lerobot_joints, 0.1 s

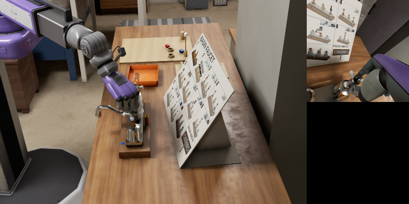R joints 41 88 145 4 -50 -2, 624 -467 150, 5 3 -100, 77 -64 2, 0, tips 15 36 122, 15 67 123, 7 33 70, -8 28 64, -17 31 56. Torso joints 708. Camera 832 -1480 824, -11 84 -53, 99 11 -4
{"j1.pos": 41.3, "j2.pos": 88.2, "j3.pos": 145.3, "j4.pos": 4.1, "j5.pos": -50.3, "j6.pos": -2.0, "grip.pos": 0, "thumb_x.pos": 14.8, "thumb_y.pos": 35.9, "thumb_z.pos": 122.0, "index_x.pos": 15.0, "index_y.pos": 67.5, "index_z.pos": 122.8, "middle_x.pos": 7.1, "middle_y.pos": 32.8, "middle_z.pos": 70.1, "ring_x.pos": -7.8, "ring_y.pos": 28.3, "ring_z.pos": 64.3, "little_x.pos": -16.7, "little_y.pos": 31.0, "little_z.pos": 56.2, "t1.pos": 707.6}

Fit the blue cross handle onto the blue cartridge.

{"j1.pos": 41.4, "j2.pos": 87.5, "j3.pos": 145.4, "j4.pos": 4.4, "j5.pos": -49.7, "j6.pos": -1.5, "grip.pos": 0, "thumb_x.pos": 16.1, "thumb_y.pos": 52.9, "thumb_z.pos": 115.0, "index_x.pos": 17.4, "index_y.pos": 49.1, "index_z.pos": 118.9, "middle_x.pos": 7.1, "middle_y.pos": 33.0, "middle_z.pos": 69.9, "ring_x.pos": -8.2, "ring_y.pos": 28.3, "ring_z.pos": 63.9, "little_x.pos": -16.0, "little_y.pos": 31.1, "little_z.pos": 56.7, "t1.pos": 707.6}
